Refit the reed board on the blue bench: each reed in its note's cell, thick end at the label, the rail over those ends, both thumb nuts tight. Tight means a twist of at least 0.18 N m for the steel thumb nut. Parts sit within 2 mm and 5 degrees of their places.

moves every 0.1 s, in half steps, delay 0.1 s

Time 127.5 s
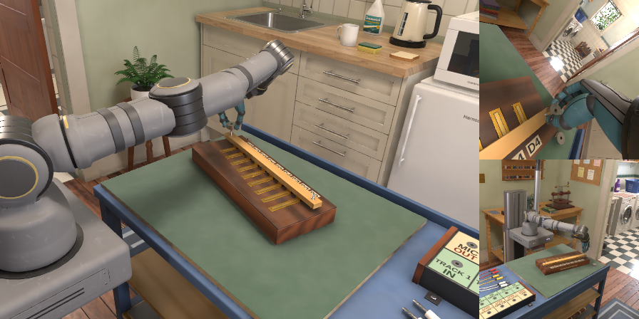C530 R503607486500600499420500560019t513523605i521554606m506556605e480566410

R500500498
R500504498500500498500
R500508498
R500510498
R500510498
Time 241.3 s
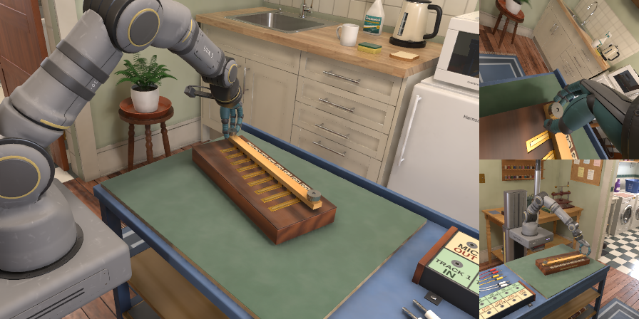C530 R503612486500600498534502594037t513515604i520563606m505564605e465528399

R502494500502486500500t500503500i500498500m500499500
Rt501512497i499494498m500496498
R502500498t502522492i498489496m500491496
Rt503528489i498486495m500487495
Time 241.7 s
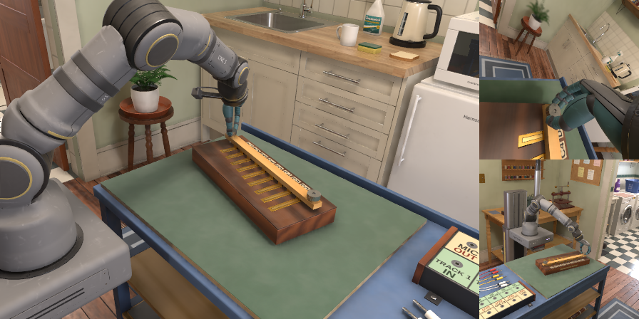C530 R503611486501600499519501598021t513523604i520556605m505557604e470532395

R502502500
R502504500500506500500t503527489i498485495m499488495
R502506500500530500500
R500508498500558500500
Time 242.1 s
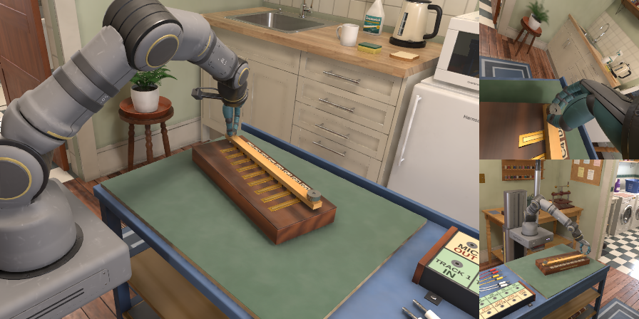C530 R503612486500600499522500597018t513524604i520555605m505555604e469531396

R500506498500580500500
R502504498500586500500
R506502499500564500500
R506502499500538500500t510526489m500487495
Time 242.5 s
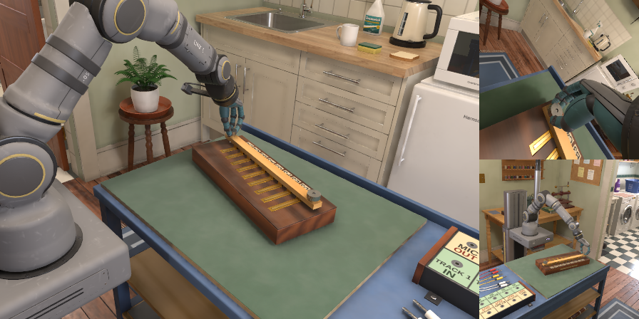C530 R503612486500600499560501580017t506526603i520554605m505556604e454524407

hold
Rt513526489
hold
Rt514527489
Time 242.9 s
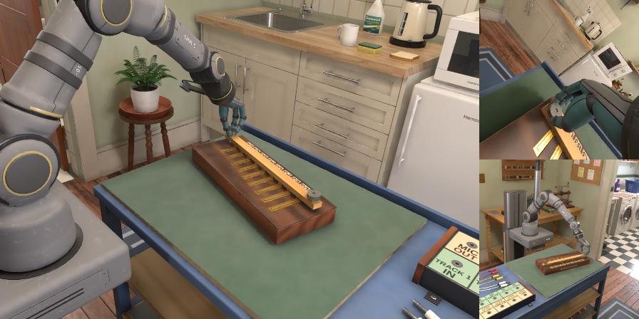C530 R503612486500600499565501576017t506525603i520553605m506555604e451524408

Rt508514496i499493498m499494498
Rt499500500i500499500m500499500
Rt499499500i500501500m500501500
Rt500499500i499502500m500502500
Rt501499500i499502500m500503500
Rt501498500i500503500m500503500
